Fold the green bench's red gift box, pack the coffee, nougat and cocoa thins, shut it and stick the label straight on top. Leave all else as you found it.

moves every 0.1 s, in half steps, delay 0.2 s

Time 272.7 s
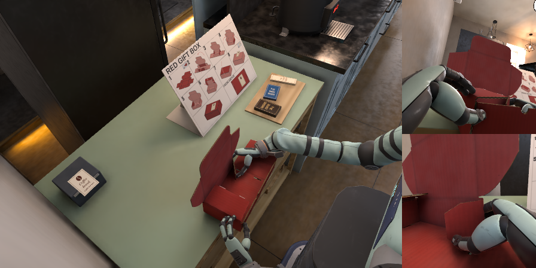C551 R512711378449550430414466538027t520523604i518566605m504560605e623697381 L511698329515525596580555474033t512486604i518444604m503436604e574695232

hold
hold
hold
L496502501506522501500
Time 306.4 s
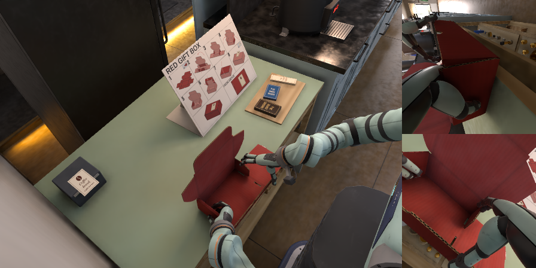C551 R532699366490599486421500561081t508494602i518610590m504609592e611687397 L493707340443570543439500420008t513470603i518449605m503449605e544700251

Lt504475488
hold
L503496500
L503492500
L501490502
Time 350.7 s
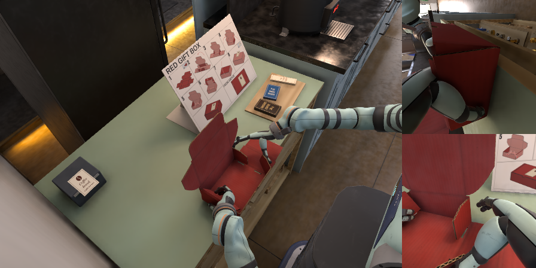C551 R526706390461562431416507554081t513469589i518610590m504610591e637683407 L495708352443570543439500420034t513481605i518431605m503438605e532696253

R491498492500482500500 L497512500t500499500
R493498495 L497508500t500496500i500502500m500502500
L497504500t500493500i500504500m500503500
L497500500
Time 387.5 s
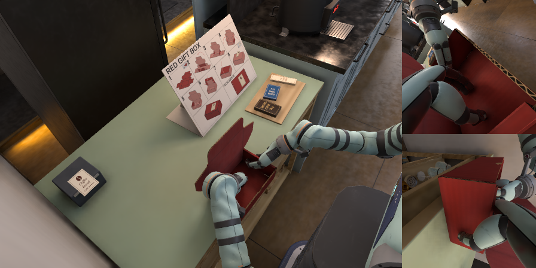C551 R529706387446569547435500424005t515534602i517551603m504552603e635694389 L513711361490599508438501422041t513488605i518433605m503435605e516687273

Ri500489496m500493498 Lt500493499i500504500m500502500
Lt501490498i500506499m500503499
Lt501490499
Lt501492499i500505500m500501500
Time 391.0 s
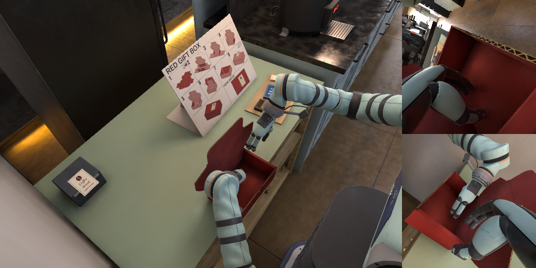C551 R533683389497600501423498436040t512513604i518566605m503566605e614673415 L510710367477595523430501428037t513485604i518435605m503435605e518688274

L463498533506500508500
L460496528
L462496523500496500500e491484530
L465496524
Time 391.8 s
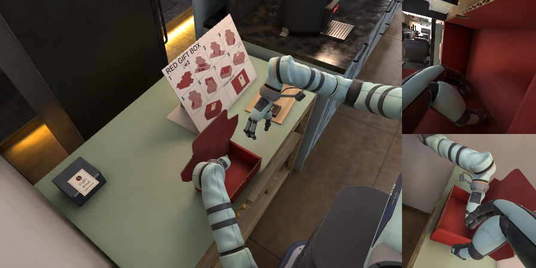C551 R534677393509599486416500446040t513513604i518566605m503566605e613666420 L496708382465586537426500432040t513487604i518434605m503434605e516684284

L539496450492478491500
L545500445491478489500
L534504456492484491500
L518510478
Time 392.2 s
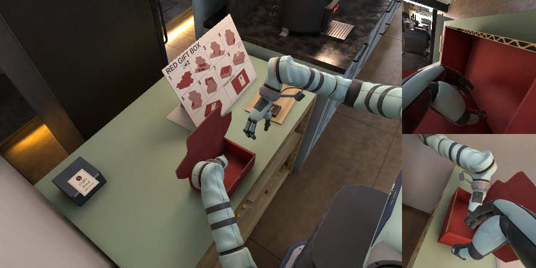C551 R533677394509599486416500446040t513513604i518566605m503566605e613666420 L495708380464588533432500427040t513487604i518434605m503434605e516685282

L505516493499498498500e513510497
L502518499
L502516499
L500516497
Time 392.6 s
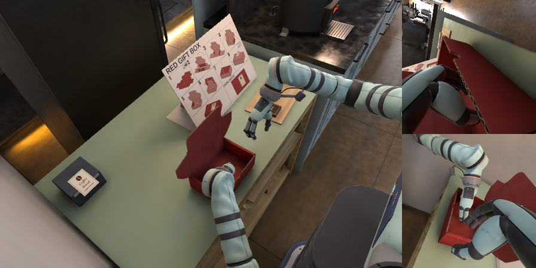C551 R533677393509599486416500446040t513513604i518566605m503566605e613666420 L501710373466590526439500420040t513487604i518434605m503434605e519688278

hold
Li502498501
hold
Lt500500501i502497501
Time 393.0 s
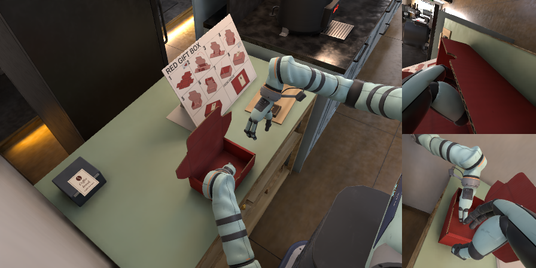C551 R534677393509599486416500446040t513513604i518566605m503566605e613666419 L501711373467590527439501420039t513487604i516436605m503434605e520689277

hold
R498498501 Li503497501
Li503497501
Li503496501
Lt500501500i504496501
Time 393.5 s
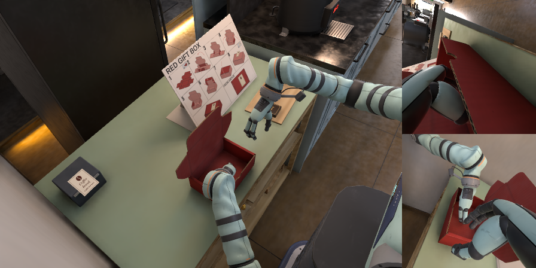C551 R534677393509599486416500446040t513513604i518566605m503566605e612666419 L501711373466590527440501420038t513486605i516435605m503434605e520689277

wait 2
R482470515481514511500t500494500i500506500m500506500 Lt500501500i505496502
R463444528464528522500t500489500i500511500m500511500
R457440536460532528500t500488500i500512500m500512500 Li505495502
R455446537459532529500 L499516498i505495501
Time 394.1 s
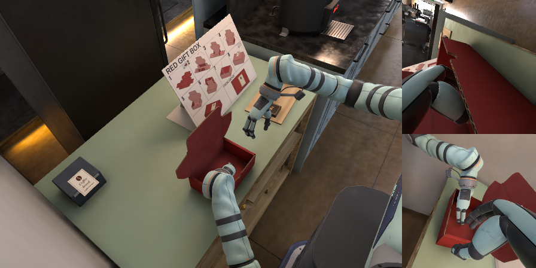C551 R533676394508598484415498447040t513513604i518566605m503566605e613666419 L501711373467590527440502420039t513487605i516435605m503434605e520689277

R457454536456532529500e490538466
R457460536456534529500e487544459 Li505494500
R458470534459534529500 Li505494500
R461482532459534529500
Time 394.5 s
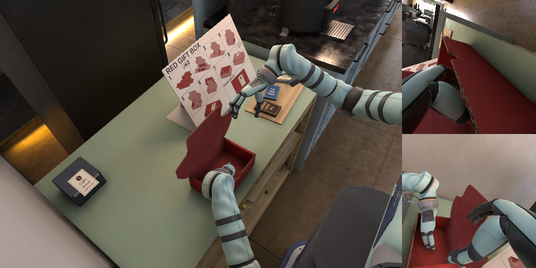C551 R521662401478585452409464478065t512501604i518578605m503578605e611672415 L501710373467590528440502420039t513487605i517436606m503434605e520689277

R466496528457534530500
R467508520462532529500 Li505494501
R464518494480516527500
R458524465501500523500
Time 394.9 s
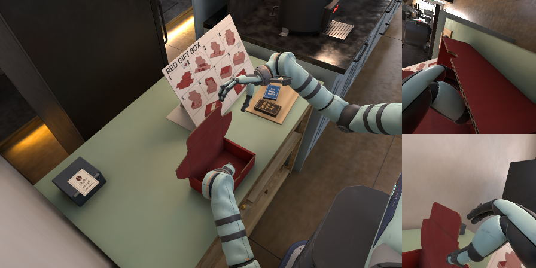C551 R512657408448559438419444515066t513500604i518579605m503578605e609682404 L501710373467590528440502420040t513487605i518435605m503434605e520689277

R452526449513490523500e465506464 Li506494501
R455524449522484523500e473496486
R473516470529480528500e477486506
R493508495532478533500 Li505494501
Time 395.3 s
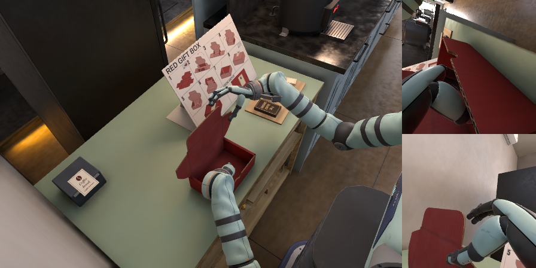C551 R502662403437545437431431520066t513500604i518579605m503578605e603687393 L501710373467590528440502420040t513487605i518435605m503434605e520689277

R501504507535476533500
R501502507537474535500
R501500504534476534500
R501500502530478530500
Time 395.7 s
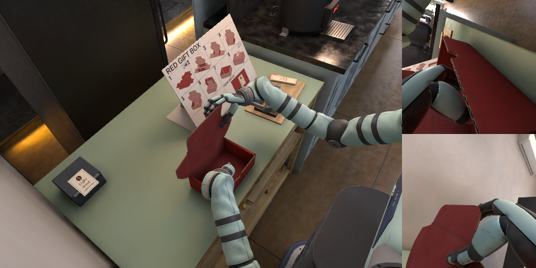C551 R499665399437545437448415491066t513500604i518579605m503578605e597683394 L501710373467590528440502420040t513487605i518435605m503434605e520689277

R498504504527480527500
R497510505526482525500t493500500 Li505494501
R498518504525484521500t490499500
R501526502524486519500t489497500i502498501
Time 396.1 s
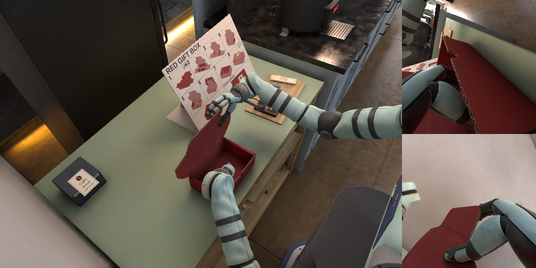C551 R499665400437545437471411466066t519501604i517579605m503578605e590676398 L501710373467590528440502420040t513487605i518434605m503434605e520689277

R503534497521486519500t488495499
R506540495517488517500t487492498i503495501
R505540496508494506500t487491498i503493501
R503542497498502494500t487489497i503493501
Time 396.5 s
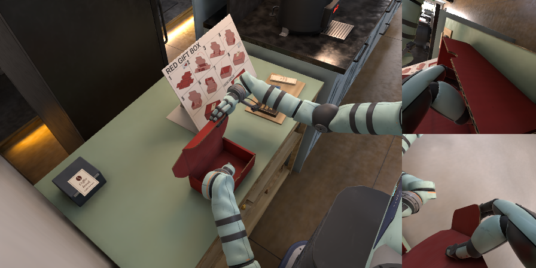C551 R499669400436545437492415448062t518506606i516583605m503578605e585670400 L501710373467590528440502420040t513487605i518434605m503434605e520689277

R500542500493506488500t487487497i503493501
R498540501489510483500t488486497i503493501 Li505494500
R497536503486510483500t491487497
R497530505487510485500t493487497i501495501m501497500
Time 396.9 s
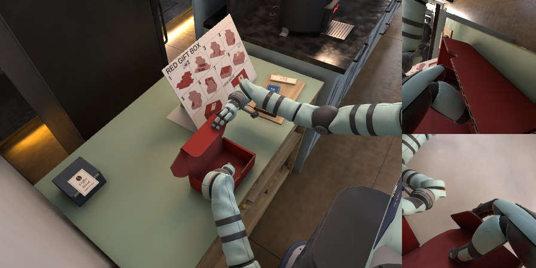C551 R500677399436544437491415449063t512505605i518580605m503580605e586672399 L501710373467590528440502420040t513487605i518434606m503434605e520689277

R497520505492506491500
Rt494487497m501495501
Rt497492499i498500500m500498501 Li505495501
R500502503t501502500i498499499m500497500
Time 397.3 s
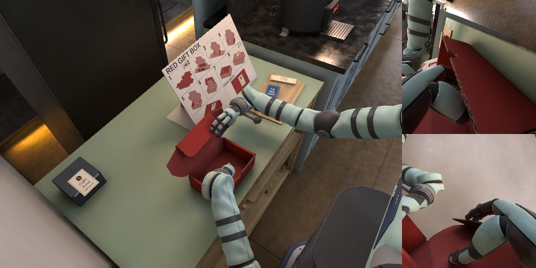C551 R500682399436545437480412457064t510502605i520575606m503582605e587675397 L501710373467590528440502420040t513487605i518434605m503434605e520689277

R512480498502500499500t501509500i498496500m500495500
R523454494t501518500i499491500m500493500
R535442502492506491500t501497499i499505499m500498500e538532492
R544442513482512481500i499508499
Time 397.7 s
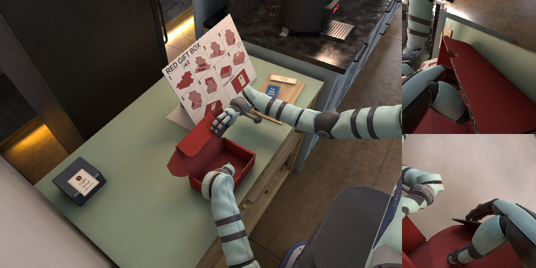C551 R500682399436545437480412458065t512501605i519575606m504582605e589676397 L501710373467590528440502420040t513487605i518434605m503434605e520689277

R553450526477516478500t500489499i499510499
R560460538475516476500i500504500
R566470552475516476500t500498500i500499500 Li505495502
R566478555477516478500
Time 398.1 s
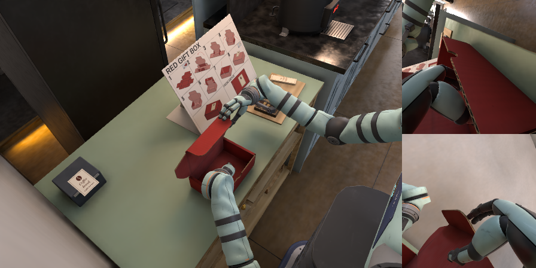C551 R508670401436546438469411466062t513503605i518578605m504578605e600683396 L501710373467590528440502420040t513487605i518434605m503434605e520689277

R541486534484510487500
R512494511
hold
R499500498
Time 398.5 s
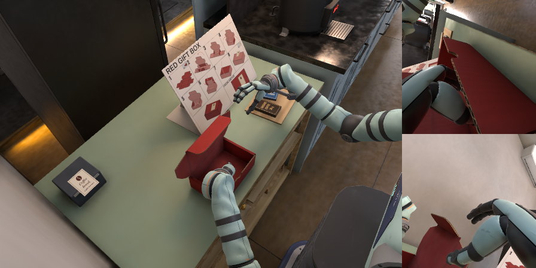C551 R522664412436546438452414486066t513500604i517579605m504579605e612686400 L501710373467590528440502420040t513487605i518435606m503434605e520689277

Li504493500
hold
R501500502
hold
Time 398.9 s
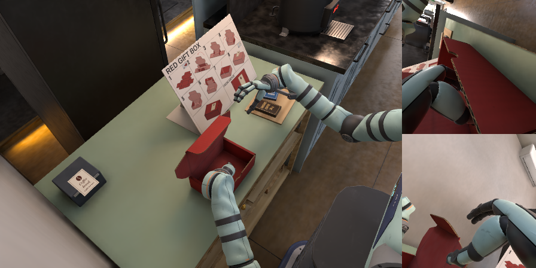C551 R522664412436545438452414487066t513500604i517578605m504579605e612686400 L501710373467590528440502420040t513487605i518435606m503434605e520689277

hold
hold
R526508515494510474500t500498500i500502500m500502500 L502490499t500497500i501500500m500501500
R550516532487522446500 L503464497494500499500t501491498i500505499m500503499
R561516536484526440500 L506442495487494485500t501484497i498513498m500505499
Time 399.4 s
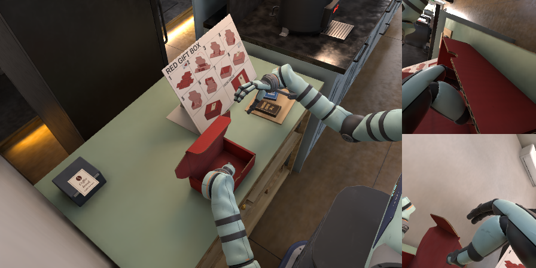C551 R522664412436545438452414487066t513500604i517578605m504579605e612686400 L501710373467590528440502420040t513487605i518435605m503434605e520689277

R562516534484526440500 L507436486477488469500t501480495i499515497m500507498
R558516535487526441500e573456544 L504438483474486462500t499505501i500498501m500500501
R553518539491518445500 L503442482474486459500t499511502
R542514556513490466500 L499450477480490467500
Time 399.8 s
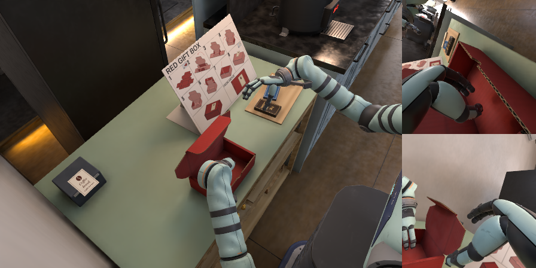C551 R533668419447562442422437504070t513498604i517580605m504580605e632682408 L502702372474594520442501418024t513477603i518441604m503438604e514684280

R530508571535458486500 L491458471492496481500i500497500e476482494
R522510570543444496500 L481474458512510505500
R520516562546442499500 L474488446530522527500
R518524550546440499500 L472492440539526538500
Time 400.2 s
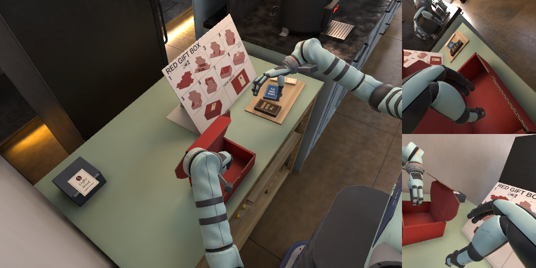C551 R544673430469578446406465503070t513498604i517580605m504580605e635669419 L503691367497600503450501413033t512483604i518437606m503437605e506677282

R515532540547440497500 L472494440539526541500e539542437
R513544531547440497500 L470496442539526541500e545540442
R509554524546442499500 L467496444538526539500e547536443
R504568515540450498500 L467498444538526539500e548530448
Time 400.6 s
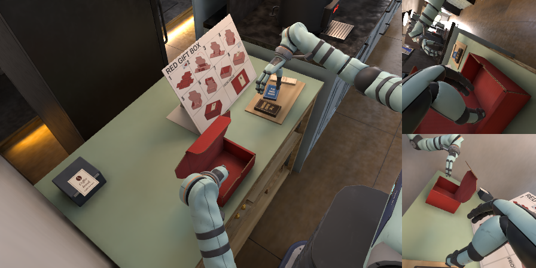C551 R550680446492595469419476447070t513498604i517580605m504580605e623658426 L495688355477592531434509426034t512484604i518437605m503437605e512685268

R504576507532460497500 L467498444539526541500e548526455
R503550500520476499500 L467498444539528541500e546522462
L468500449536526538500
L482498468522514523500
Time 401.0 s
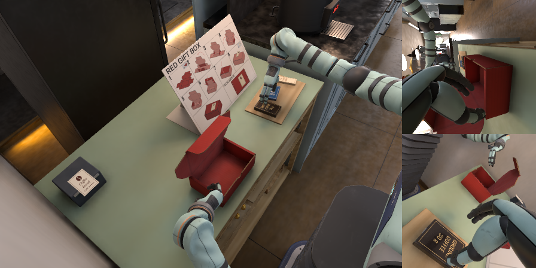C551 R552695451500600496445496416070t513498604i517580605m504580605e614658425 L488687344461568563418506443034t512484604i518437605m503437606e522692256

L494498489508504509500
hold
hold
hold
